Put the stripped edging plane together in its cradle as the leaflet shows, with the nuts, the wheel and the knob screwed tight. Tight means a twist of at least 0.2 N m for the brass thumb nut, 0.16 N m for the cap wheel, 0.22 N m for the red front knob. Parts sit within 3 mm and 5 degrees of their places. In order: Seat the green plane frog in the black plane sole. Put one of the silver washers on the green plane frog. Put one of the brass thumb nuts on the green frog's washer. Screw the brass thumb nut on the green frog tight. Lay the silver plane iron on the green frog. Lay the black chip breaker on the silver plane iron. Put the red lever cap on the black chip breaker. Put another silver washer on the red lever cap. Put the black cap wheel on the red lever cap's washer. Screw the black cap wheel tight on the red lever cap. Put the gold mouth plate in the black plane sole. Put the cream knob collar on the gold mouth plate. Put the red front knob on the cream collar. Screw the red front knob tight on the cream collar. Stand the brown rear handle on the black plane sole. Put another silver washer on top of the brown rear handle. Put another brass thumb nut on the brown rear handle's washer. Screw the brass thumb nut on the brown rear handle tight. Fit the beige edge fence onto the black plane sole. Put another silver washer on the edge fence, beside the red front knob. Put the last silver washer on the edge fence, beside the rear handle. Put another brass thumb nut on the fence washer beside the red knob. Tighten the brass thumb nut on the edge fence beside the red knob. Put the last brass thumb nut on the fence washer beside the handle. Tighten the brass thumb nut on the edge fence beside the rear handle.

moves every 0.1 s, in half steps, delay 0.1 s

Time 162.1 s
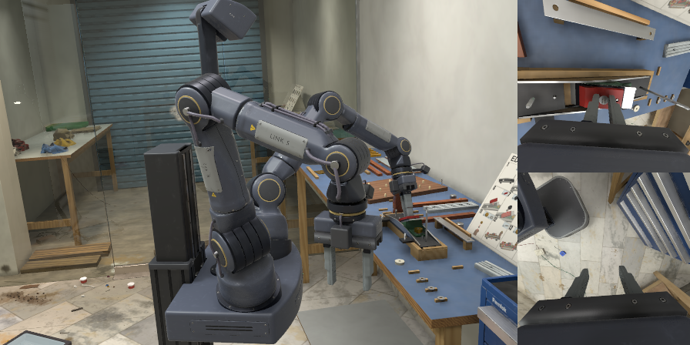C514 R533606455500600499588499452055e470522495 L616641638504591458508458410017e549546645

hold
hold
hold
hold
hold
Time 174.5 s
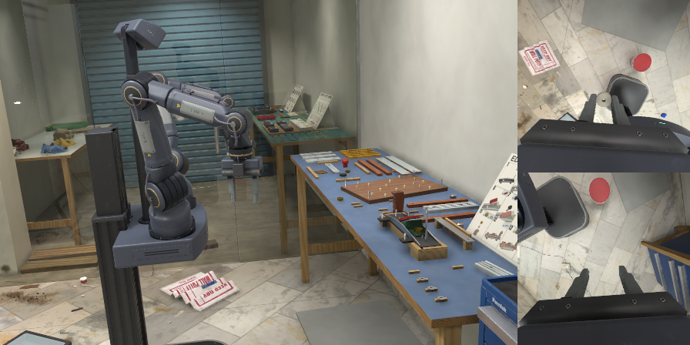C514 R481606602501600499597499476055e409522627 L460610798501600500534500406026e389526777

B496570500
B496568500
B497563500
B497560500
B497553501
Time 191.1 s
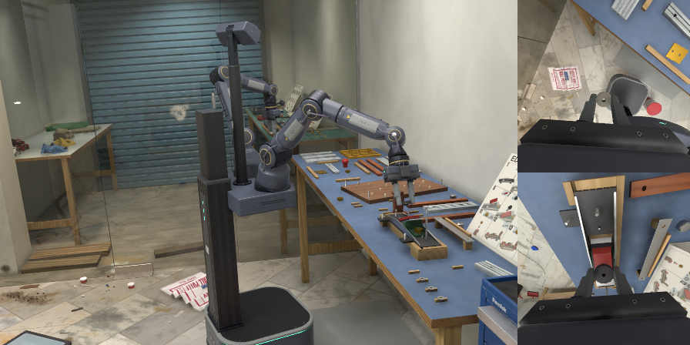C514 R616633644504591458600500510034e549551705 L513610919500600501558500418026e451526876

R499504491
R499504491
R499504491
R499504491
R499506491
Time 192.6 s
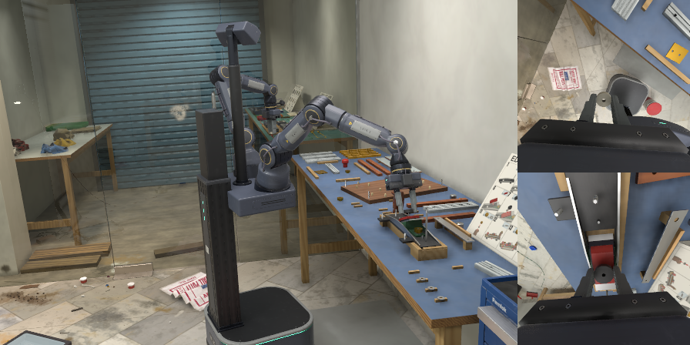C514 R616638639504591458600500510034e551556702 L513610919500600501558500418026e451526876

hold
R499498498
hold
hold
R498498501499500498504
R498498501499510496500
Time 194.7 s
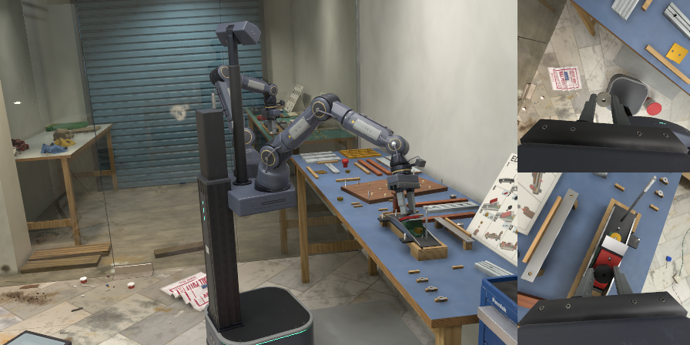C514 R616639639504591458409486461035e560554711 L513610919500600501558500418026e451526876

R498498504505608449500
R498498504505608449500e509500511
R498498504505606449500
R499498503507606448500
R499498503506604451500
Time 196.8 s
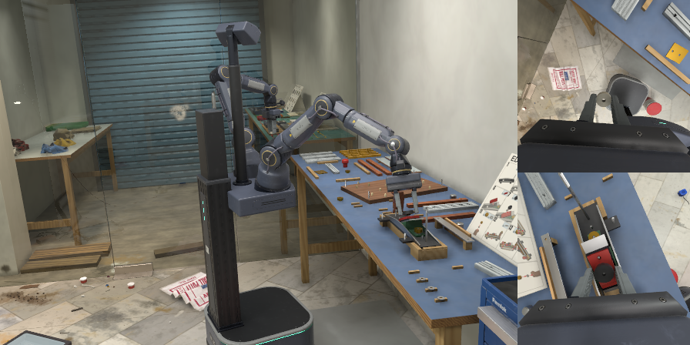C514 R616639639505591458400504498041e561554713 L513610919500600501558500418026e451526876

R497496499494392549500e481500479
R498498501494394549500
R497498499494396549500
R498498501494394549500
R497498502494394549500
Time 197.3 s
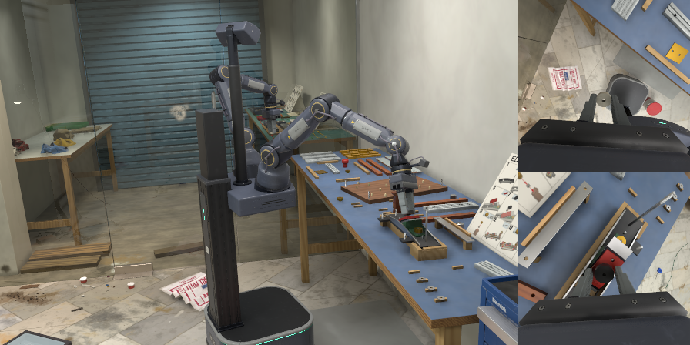C514 R616639639504591458451465420041e557554709 L513610919500600501558500418026e451526876

R497498502496396548500
R497498499494394549500
R499498498494392549500
R498498501494394549500
R498498501494394549500
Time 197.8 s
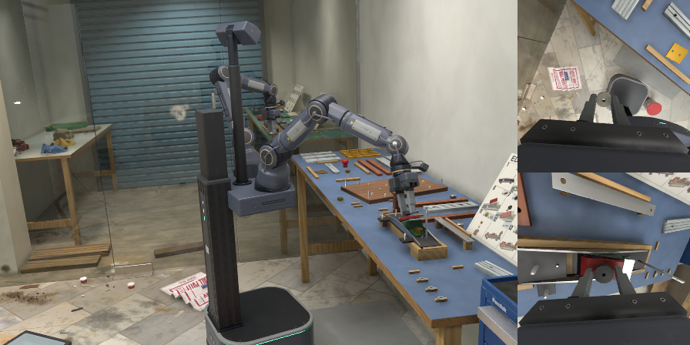C514 R616639639505591458548461422041e555555705 L513610919500600501558500418026e451526876

R498498501495392551500
R498498501495392551500e485508481
R498498501494394549500
R496498501495402544490
R498498501497436528500
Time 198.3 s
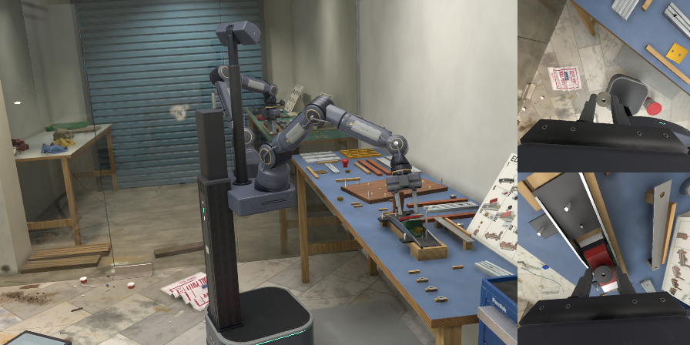C514 R616639639505591458600497505041e551556702 L513610919500600501558500418026e451526876

R498498501500482507500
R498498501502540482500
R498498501504582462500
R498498501504604452500
R498498501505608449493
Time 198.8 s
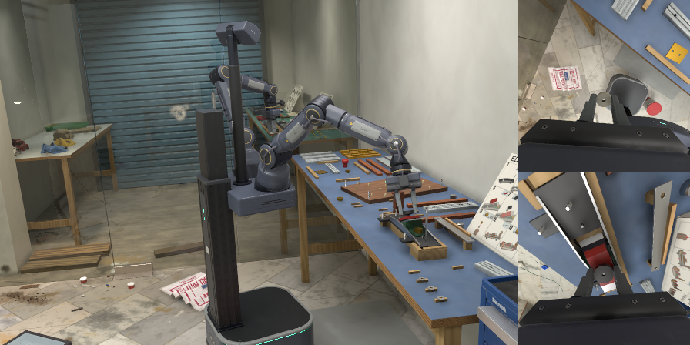C514 R616639639505591458590478463035e553555703 L513610919500600501558500418026e451526876

R498498501506606451504
R498498501506606451500
R498500501506606451500
R498500501506606451500e508498509
R498500501506606451500
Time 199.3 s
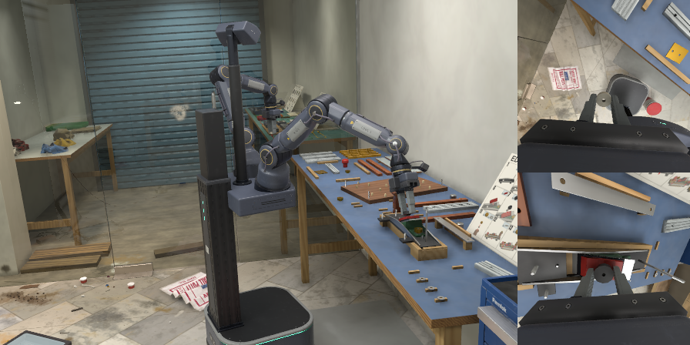C514 R616639639504591458510458410035e556554707 L513610919500600501558500418026e451526876

R497500502505608449500
R497500502506608451500
R497500502506606451500
R497500502506608451500
R497500502506606451500
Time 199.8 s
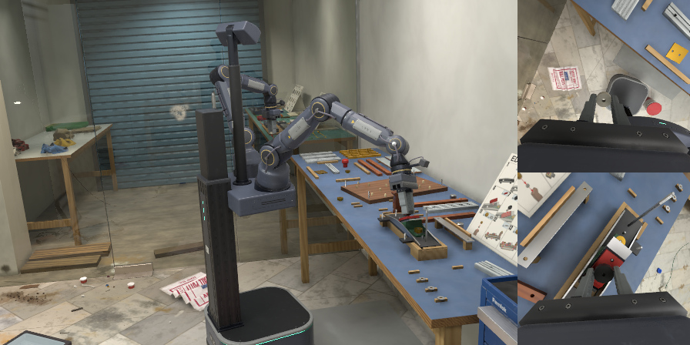C514 R616639639504591458414482453035e559554710 L513610919500600501558500418026e451526876

R497500502507608448500
R497500502505606449500e509500511
R499500503506606451500
R499500503506606451500
R499500503508606450500
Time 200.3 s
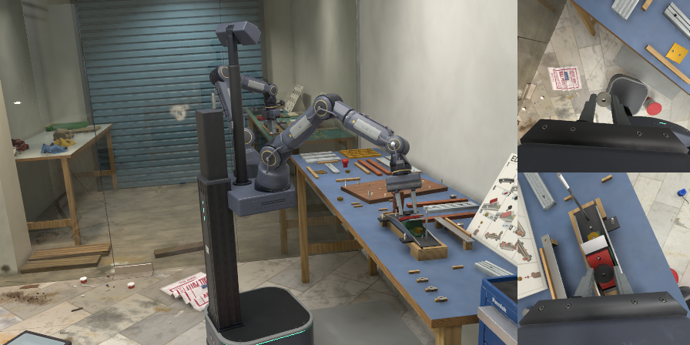C514 R616639639504591458409521535035e562554714 L513610919500600501558500418026e451526876

R499500503506606451500
R499500503505606449500
R498498501505600453500
R498498501504564469500
R498498501501526487500
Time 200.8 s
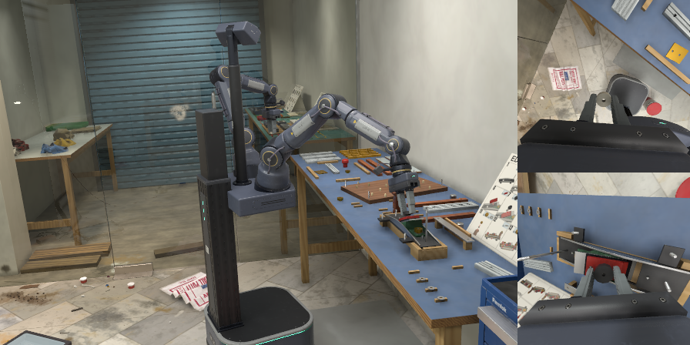C514 R616639639504591458476542588035e566555718 L513610919500600501558500418026e451526876

R498498501501504497500
hold
R499498503500500500514
R499498503500498500506
R499498503501490504500
R498498501499456520500
R497498499495418537500
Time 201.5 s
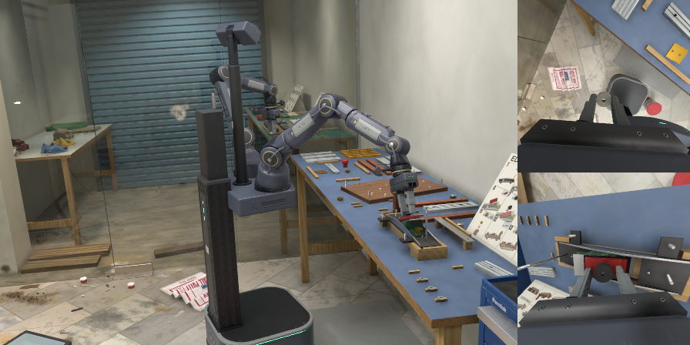C514 R616639639504591458473541587041e566555717 L513610919500600501558500418026e451526876

R496498498495396547500
R497498499494394549500
R497498499494394549500e481498479
R498498501494394549500
R497496499494394549500
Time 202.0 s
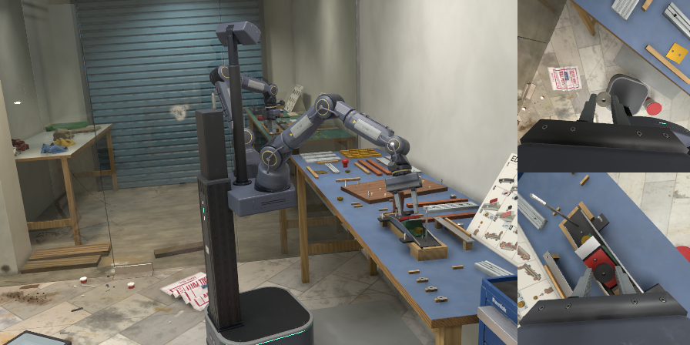C514 R616639639505591458405516525041e561554713 L513610919500600501558500418026e451526876

R498498501494394549500
R498498501494394549500
R496498501496394548500
R498498501495392551500
R497498499495394551500
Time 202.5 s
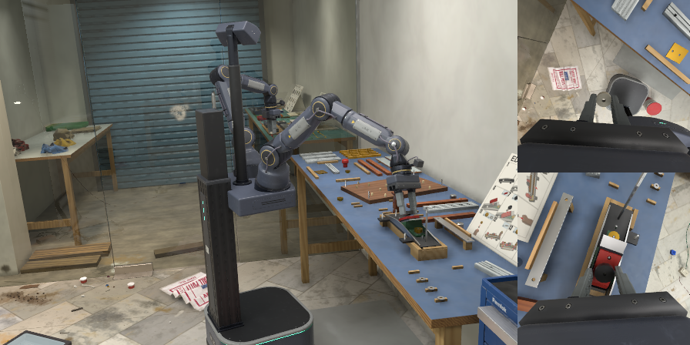C514 R616639639505591458434471431041e558554709 L513610919500600501558500418026e451526876

R498498501494396549500
R497498499494392549500
R498498501494394549500
R498498501496396548500e484506482
R498498501494394549500
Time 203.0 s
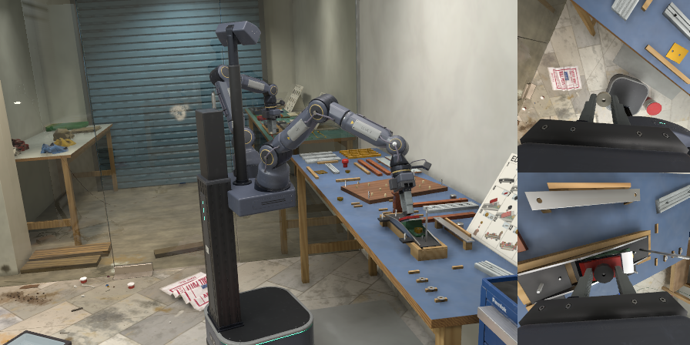C514 R616639639504591458520458411041e555555706 L513610919500600501558500418026e451526876

R496498501494394549500
R498498501494392549500
R497498499496394548500
R497498499496396548500
R498498501495402547490
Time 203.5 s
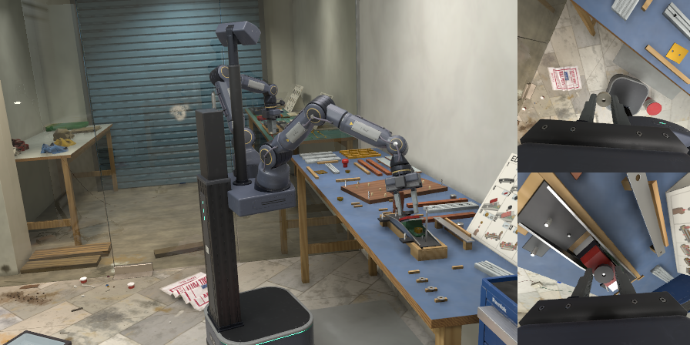C514 R616639639505591458594482472041e552556702 L513610919500600501558500418026e451526876

R498498501495434529500
R498498501499484506500
R498498501502540482500
R498498501505582463494
R498498501505602453500e507498507
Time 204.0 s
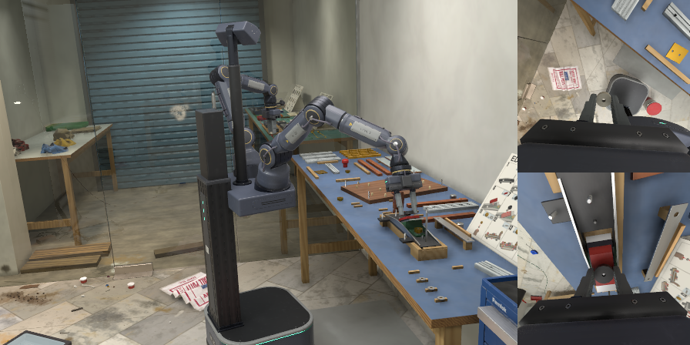C514 R616639639504591458599491490034e552556703 L513610919500600501558500418026e451526876

R498498501505606449500
R498498501505608449500
R498498501506608451500
R497498502506608451507
R497498502506608451500
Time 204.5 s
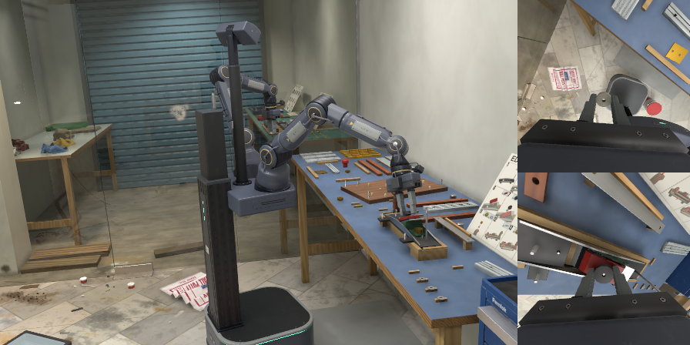C514 R616639639505591458540460417033e555555706 L513610919500600501558500418026e451526876

R497498502506608451500
R497498502505608449500
R497498502506608451500
R497498502506608451500e508498509
R497498502506606451500
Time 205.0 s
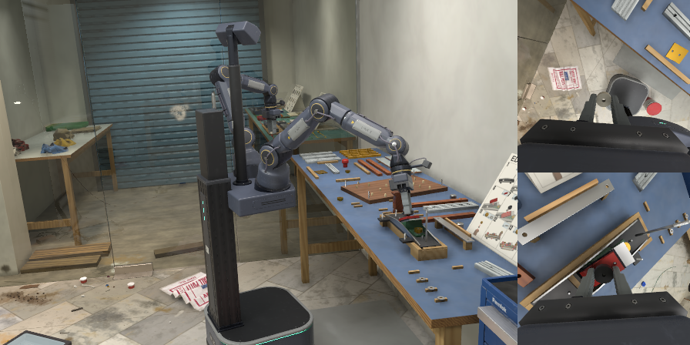C514 R616639639504591458441468426033e558554709 L513610919500600501558500418026e451526876

R497498502506606451500
R498498504506606451500
R498498504506606451500
R498498504505608449500
R498498504505606449500
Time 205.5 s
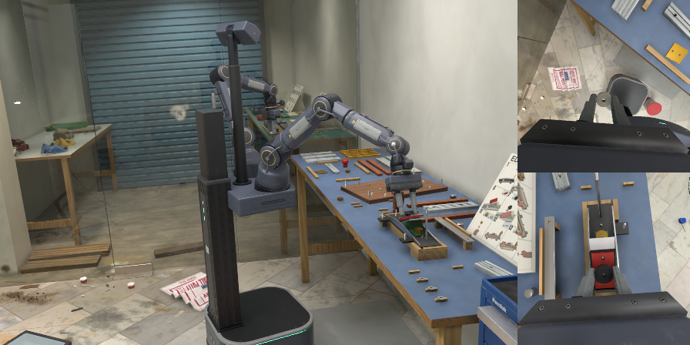C514 R616639639504591458401508507033e562554713 L513610919500600501558500418026e451526876

R498498504507608448500
R499498503505606449500
R499498503505608449500
R499498503505598453500
R499498503504566469500
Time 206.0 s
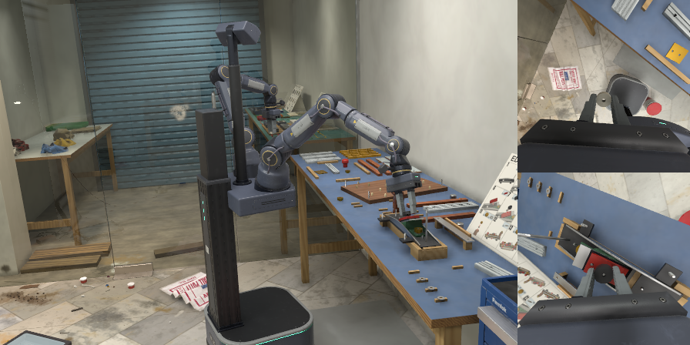C514 R616639639504591458457540581033e566554717 L513610919500600501558500418026e451526876

R499498503501528487500
hold
hold
R499498503500496500514
R499498503501488504508
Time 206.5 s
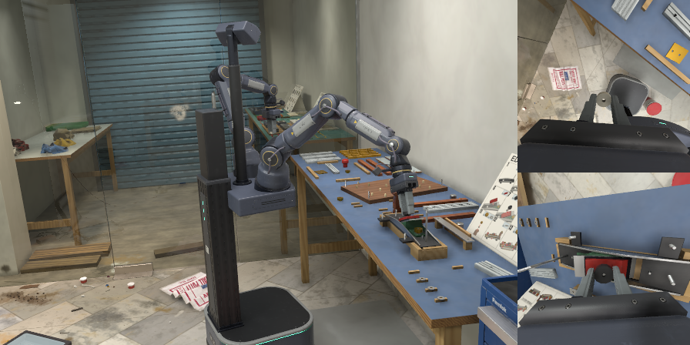C514 R616639639504591458479542588033e567555718 L513610919500600501558500418026e451526876

R499498503499454520500
R497498499496418538500e481496482
R497498499495398547500
R497496499494396549500
R497498499494394549500
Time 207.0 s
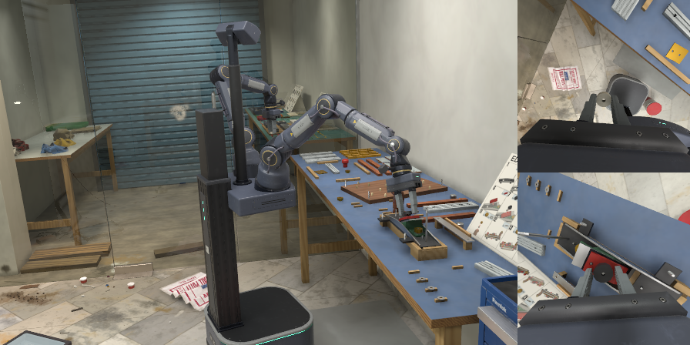C514 R616640639505591458425531559041e563554714 L513610919500600501558500418026e451526876

R498498501494392549500
R497498499496394548500
R498498501496392548500
R497498499495392551500
R497498502495392551500
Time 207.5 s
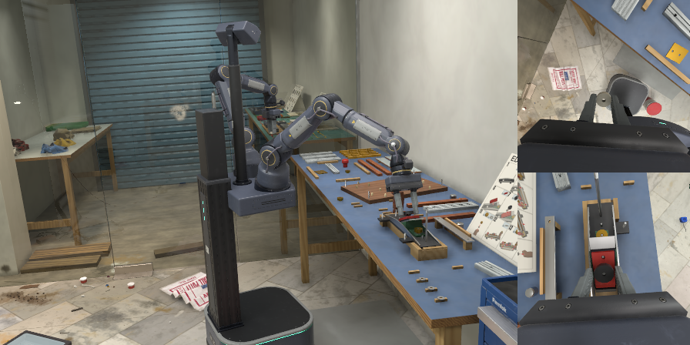C514 R616640639505591458409487461041e559554711 L513610919500600501558500418026e451526876

R498498501494392549500
R498498501494392549500
R497498499494394549500e484504482
R498498501494392549500
R497498499494394549500
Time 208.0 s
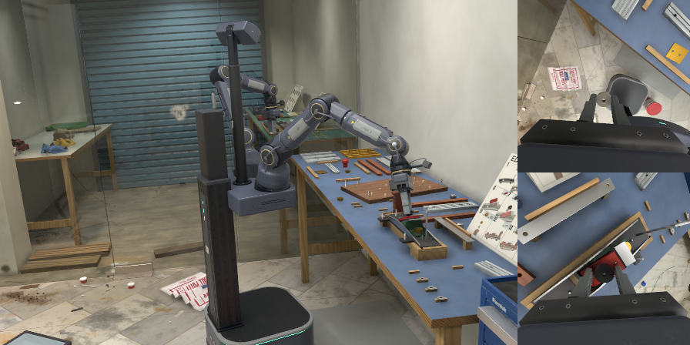C514 R616640639504591458479460411041e556555706 L513610919500600501558500418026e451526876

R498496501494396549500
R498498501494396549500
R498498501496394548500
R497498499496394548500
R497498499494392549500
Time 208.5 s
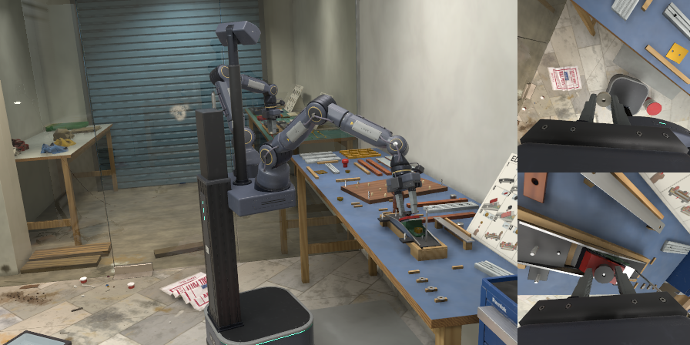C514 R616639639504591458573469440041e553556704 L513610919500600501558500418026e451526876

R498498501494394549500
R498498501495402547490
R497498499495436529500
R497500502499484506500
R498498501502540482500e497502499
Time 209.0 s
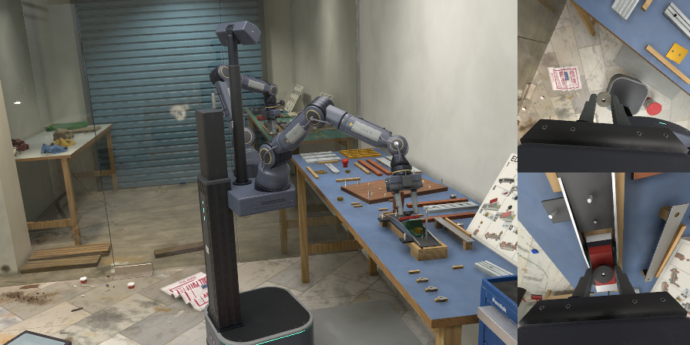C514 R616639639504590458600499509034e552556702 L513610919500600501558500418026e451526876

R498498501505582461500
R498498501506604451495
R498498501506606451500
R498498501506606451500
R498498501505608449500
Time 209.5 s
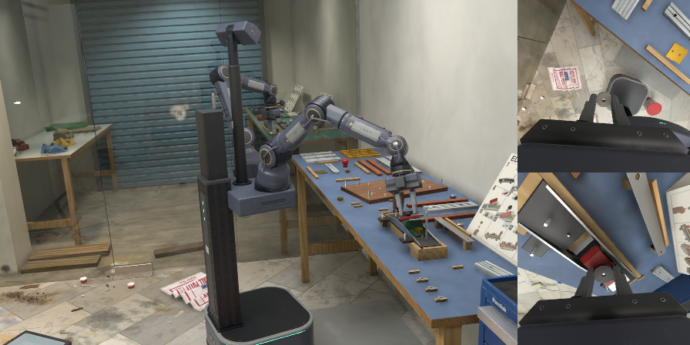C514 R616639639505591458573468439034e554555704 L513610919500600501558500418026e451526876

R498498501506606451500
R498498501506606451500
R498498501506608451500
R498498501506606451500
R498498501506606451500
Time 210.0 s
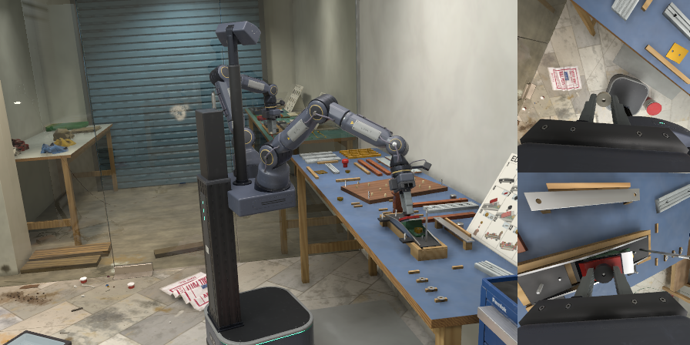C514 R616639639504591458468461413034e557554708 L513610919500600501558500418026e451526876

R498498501506606451500e508498509
R498498501506606451500
R498498501505606449500
R498498501505608449500
R498498501505608449500
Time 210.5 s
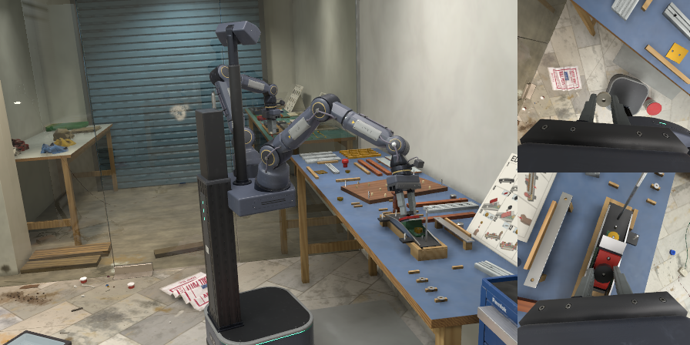C514 R616639639504591458405491470034e560554711 L513610919500600501558500418026e451526876

R498498501506606451500
R498498501506606451500
R499498503505606449500
R499498503505608449500
R499498503506606451500e510502512
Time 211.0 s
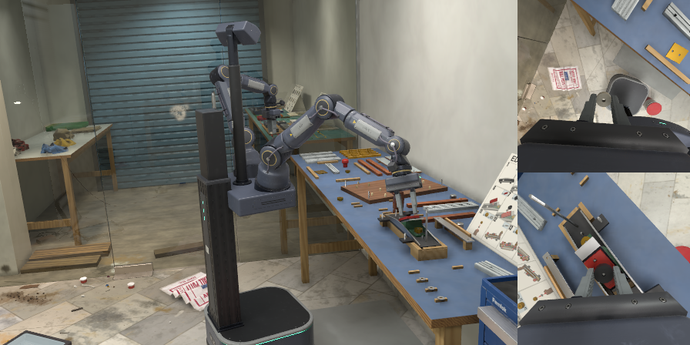C514 R616640639504591458432533565034e564554716 L513610919500600501558500418026e451526876

R498498501505600453500
R498498501504566469500
hold
hold
hold
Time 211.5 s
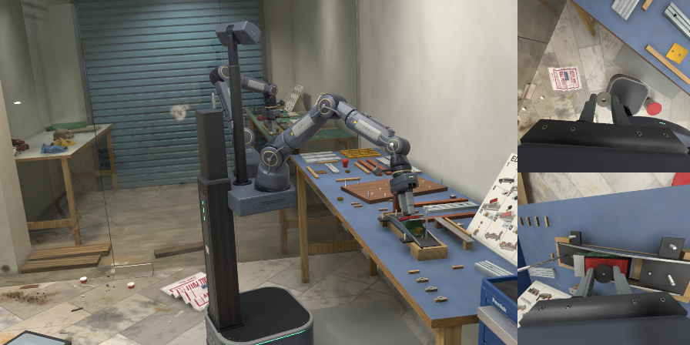C514 R616640639504591458479542588034e566555717 L513610919500600501558500418026e451526876

R499498503500498500515
R499498503499490503506
R499498503499456520500
R497498502496418538500
R496498501496398548500
R496498501494394549500
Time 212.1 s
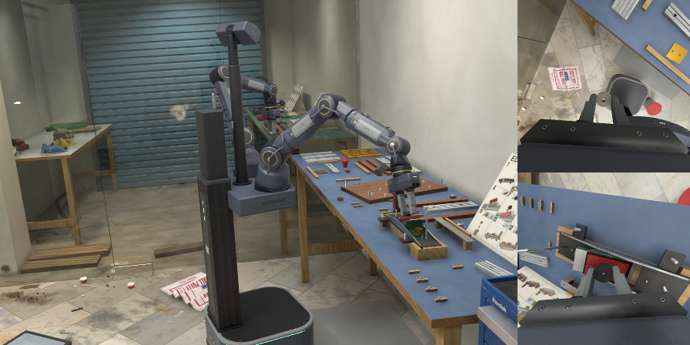C514 R616640639504591458432533566034e564554715 L513610919500600501558500418026e451526876

R497498499494394549500
R498498501494394549500
R497498499495392551500
R497498502495392551500
R497498499496392548500
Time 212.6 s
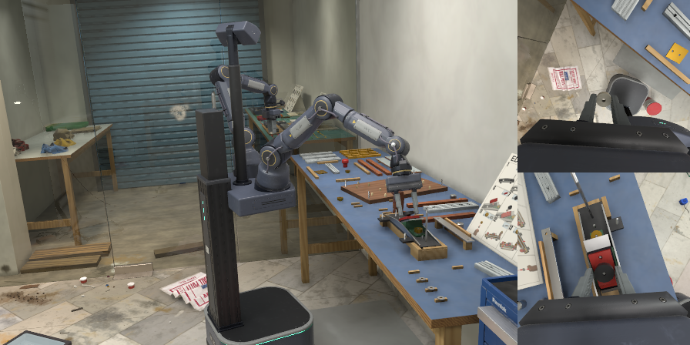C514 R616640639504591458403494478040e560554712 L513610919500600501558500418026e451526876

R498498501496396548500e481502479
R497496499494396549500
R498496501494392549500
R498498501494392549500
R497498499494396549500
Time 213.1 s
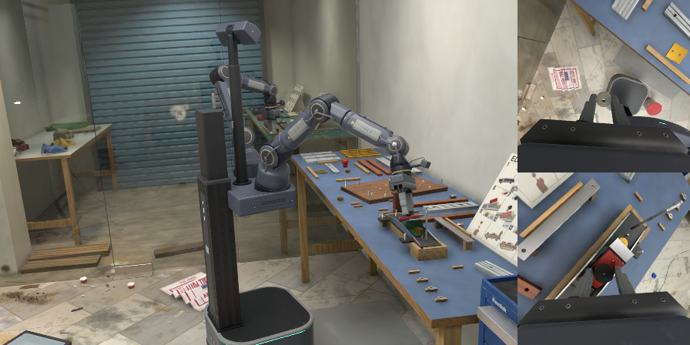C514 R616639639505591458460463416040e556554707 L513610919500600501558500418026e451526876

R497498499494396549500
R497498499496394548500
R498498501496394548500
R498498501494394549500
R498498501494394549500
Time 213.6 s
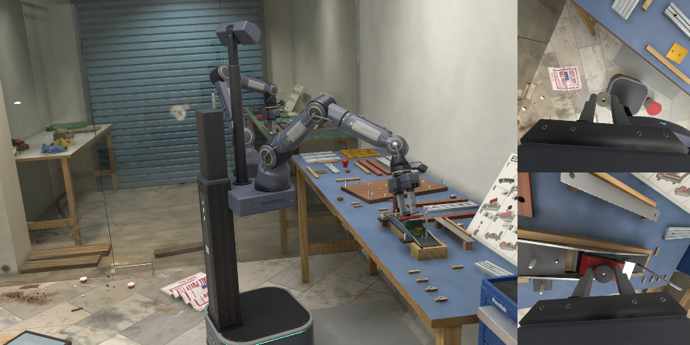C514 R616639639505591458565466432040e554555704 L513610919500600501558500418026e451526876

R498500501494392549500
R497498499494394549500
R497498502495400547491e486508485
R498498501497438528500
R498500501500484507500
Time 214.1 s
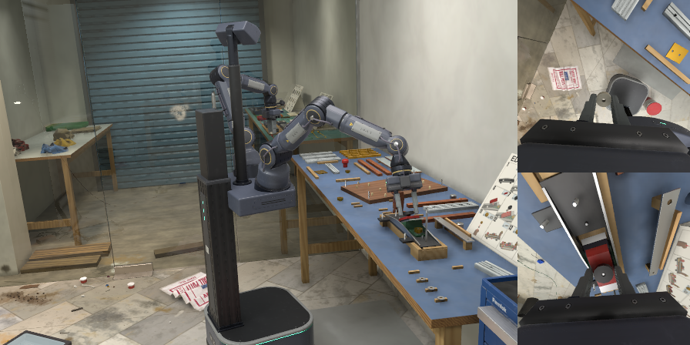C514 R616640639504591458600498505040e551557701 L513610919500600501558500418026e451527876

R498498501502540482500
R498498501504582462495
R498498501504604452500
R498498501505608449500
R498498501506606451500
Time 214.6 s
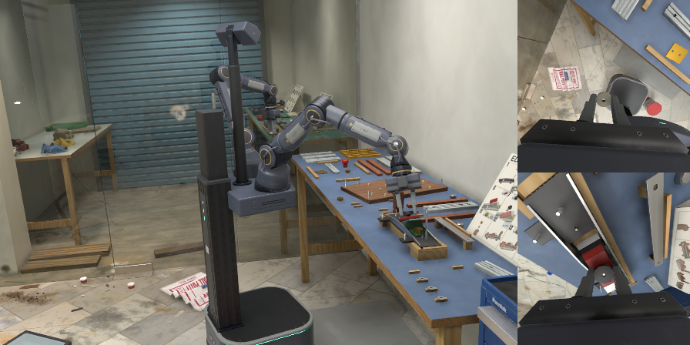C514 R616640639504591458586475455033e553556703 L513610919500600501558500418026e451527876

R498498501505608449500
R498498501506606451500
R497498502506608451500
R497498502506608451500e508496509
R497498502506608451500
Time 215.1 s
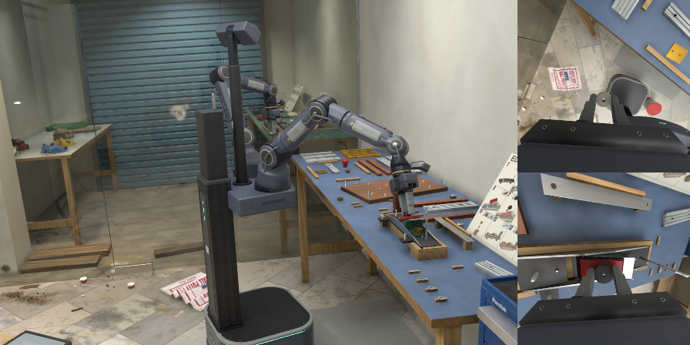C514 R616640639505591458499458409033e556555707 L513610919500600501558500418026e451526876

R497498502506606451500
R497498502505608449500
R497498502506608451500
R497498502506608451500
R498498504506608451500
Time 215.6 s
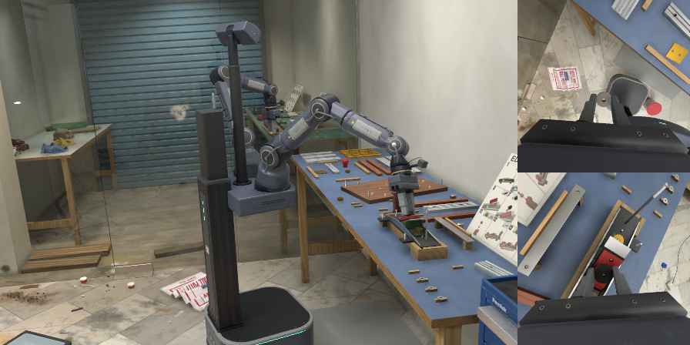C514 R616640638504591458413482453033e560554710 L513610919500600501558500418026e451526876

R498498504506606451500
R498498504506606451500
R498498504505606449500
R498498504505608449500e510500512
R499498503506606451500
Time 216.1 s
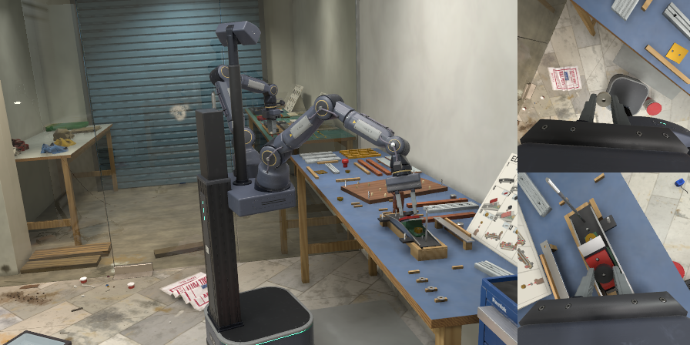C514 R616640638504591458418528551033e563554714 L513610919500600501558500418026e451526876

R499498503507608448500
R499498503504600452500
R499498503504564469500
hold
R499498503501504497500
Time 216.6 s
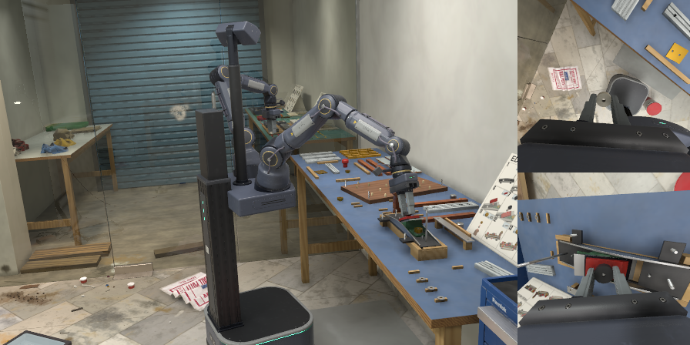C514 R616640639504591458478542588033e566555717 L513610919500600501558500418026e451526876

hold
R499498503500500500515
R499498503500498500508
R499498503501490504500
R499498503499454520500
R499498503496418538500
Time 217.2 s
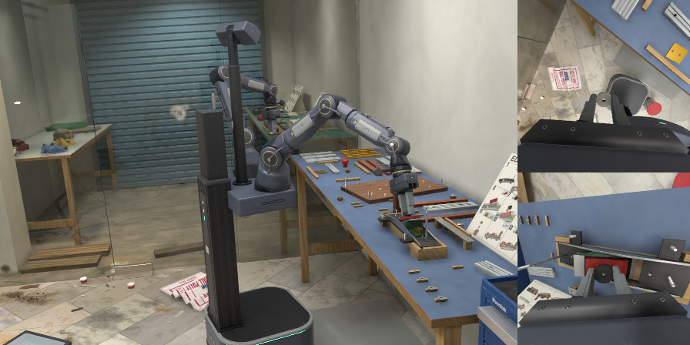C514 R616640639504591458466541585045e565555717 L513610919500600501558500418026e451526876

R496496498495398547500
R497496499494394549500
R497498499494392549500
R498500501495392551500
R497498499495392551500
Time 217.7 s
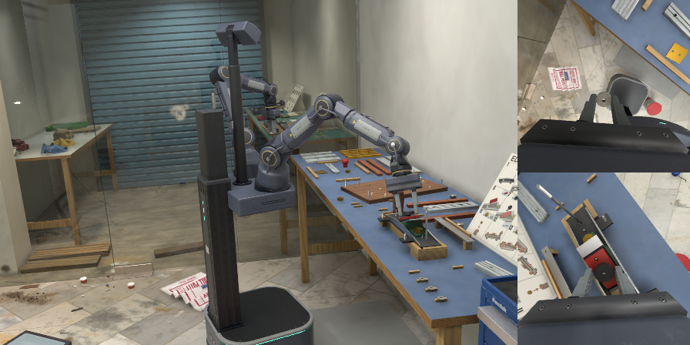C514 R616640639504591458402512516041e562554713 L513610919500600501558500418026e451526876

R498498501496394548500e480500480
R496498501496394548500
R496498501494394549500
R498498501494394549500
R498498501494394549500
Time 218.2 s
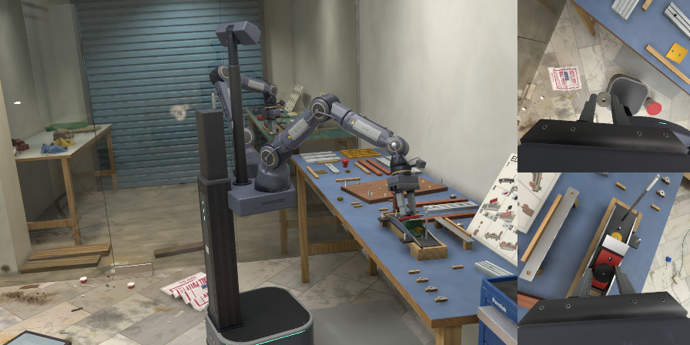C514 R616640639504591458434471431041e558554709 L513610919500600501558500418026e451526876

R497498499496394548500
R497498499494394549500
R498498501494396549500
R498498501494396549500
R498496501496396548500
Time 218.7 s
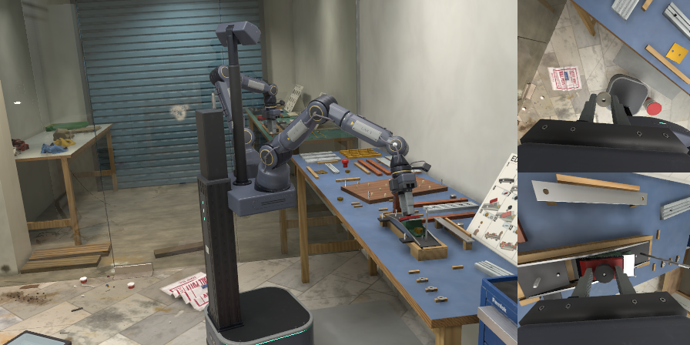C514 R616640639504591458539460417041e555555706 L513610919500600501558500418026e451526876

R497498499496394548500e484506482
R498498501494392549500
R497498499494394549500
R498498501494392549500
R498498501495398547492
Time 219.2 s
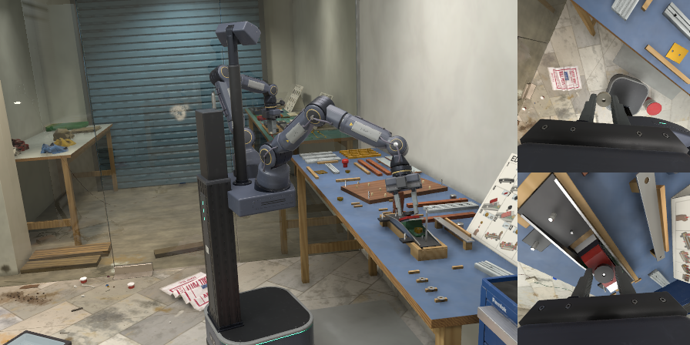C514 R616640639504591458597486481041e552556702 L513610919500600501558500418026e451526876

R498498501498436530500
R498498501500484507500
R498498501502538482500
R498500501503578465496
R498500501504598455500
